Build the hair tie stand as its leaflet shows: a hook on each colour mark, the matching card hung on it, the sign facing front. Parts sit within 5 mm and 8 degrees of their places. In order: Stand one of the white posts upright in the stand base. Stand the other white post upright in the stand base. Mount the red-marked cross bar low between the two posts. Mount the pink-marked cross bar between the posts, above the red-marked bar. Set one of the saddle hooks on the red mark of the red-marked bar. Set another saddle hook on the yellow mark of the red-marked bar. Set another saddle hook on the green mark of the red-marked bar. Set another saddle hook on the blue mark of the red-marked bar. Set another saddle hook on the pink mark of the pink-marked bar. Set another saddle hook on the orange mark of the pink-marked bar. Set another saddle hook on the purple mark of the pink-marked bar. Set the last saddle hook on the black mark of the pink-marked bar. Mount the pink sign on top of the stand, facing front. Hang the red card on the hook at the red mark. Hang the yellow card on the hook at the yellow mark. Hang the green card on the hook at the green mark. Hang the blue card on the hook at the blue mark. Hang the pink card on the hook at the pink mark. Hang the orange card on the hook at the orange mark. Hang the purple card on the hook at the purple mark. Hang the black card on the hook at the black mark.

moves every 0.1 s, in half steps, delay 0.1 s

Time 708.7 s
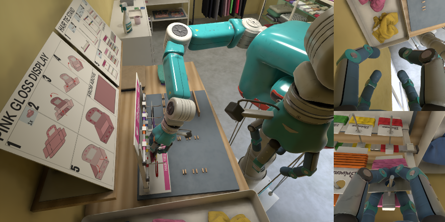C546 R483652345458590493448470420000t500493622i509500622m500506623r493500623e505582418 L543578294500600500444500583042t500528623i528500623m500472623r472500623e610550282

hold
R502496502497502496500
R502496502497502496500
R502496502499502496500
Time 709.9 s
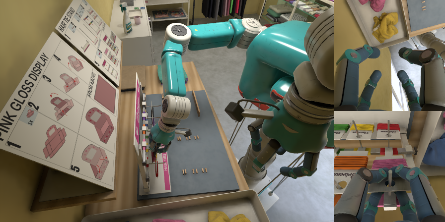C546 R484651345465594493441473424000t500493622i509500622m500506623r493500623e504582419 L543578294500600500444500583042t500528623i528500623m500472623r472500623e610550282

R498496502499502496500
R496496501500502498500
R496498501
R496500501
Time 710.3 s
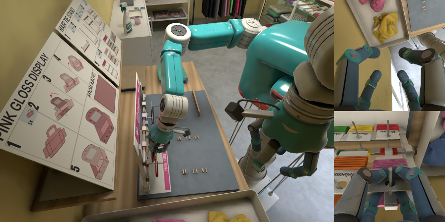C546 R483651345467594493440473425000t500493622i509500622m500506623r493500623e504583419 L543578294500600500444500583042t500528623i528500623m500472623r472500623e610550282

R496500501
hold
hold
hold
Rt500505497i494500497m500491495r507500496
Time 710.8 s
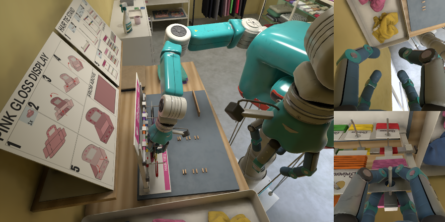C546 R482651345467594493440473425000t500493622i509500622m500506623r493500623e504583419 L543578294500600500444500583042t500528623i528500623m500472623r472500623e610550282

Rt500501500i499500500m500499500r501500500
Rt500499500i502500500m500501500r499500500
Rt500497500i503500500m500502500r498500500
Rt500496499i504500499m500503499r497500499
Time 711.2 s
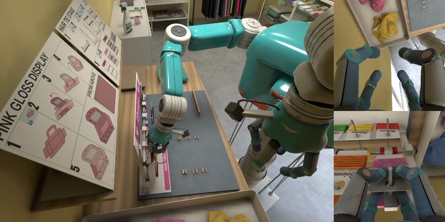C546 R482651345467594493440473425004t500491623i511500623m500508624r491500623e504583419 L543578294500600500444500583042t500528623i528500623m500472623r472500623e610550282

Rt500493500i507500500m500509499r493500499
Rt500494500i507500500m500509499r493500500
Rt500496501i504500501m500506500
Ri500500501
